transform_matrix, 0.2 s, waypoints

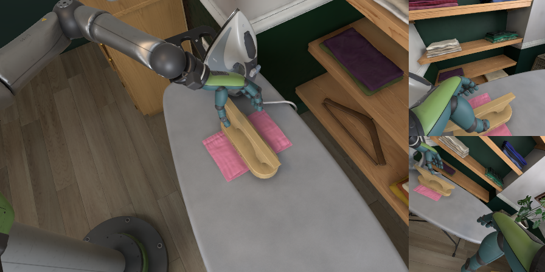R 491 0 1192, 0 0 -100, 88 48 0, 96, tips 15 -12 123, 21 106 124, 4 106 125, -13 107 122, -28 104 102. L 589 428 1066, 37 -34 -86, -78 -63 -9, 73, tips 15 -3 124, 21 -91 126, 4 -91 125, -12 -91 122, -27 -92 108. Camera 641 56 1663, -19 44 -88, 97 22 -10
right matrix: -0.475 0.880 0.000 0.491 0.880 0.475 0.000 0.000 0.000 0.000 -1.000 1.192; gripper: 0.096; thumb: 0.015 -0.012 0.123; index: 0.021 0.106 0.124; middle: 0.004 0.106 0.125; ring: -0.013 0.107 0.122; little: -0.028 0.104 0.102
left matrix: 0.510 -0.775 0.373 0.589 -0.700 -0.626 -0.345 0.428 0.501 -0.085 -0.861 1.066; gripper: 0.073; thumb: 0.015 -0.003 0.124; index: 0.021 -0.091 0.126; middle: 0.004 -0.091 0.125; ring: -0.012 -0.091 0.122; little: -0.027 -0.092 0.108

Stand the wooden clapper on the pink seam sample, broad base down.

left matrix: 0.509 -0.777 0.371 0.565 -0.700 -0.624 -0.347 0.428 0.501 -0.083 -0.862 1.084; gripper: 0.074; little: -0.027 -0.093 0.108
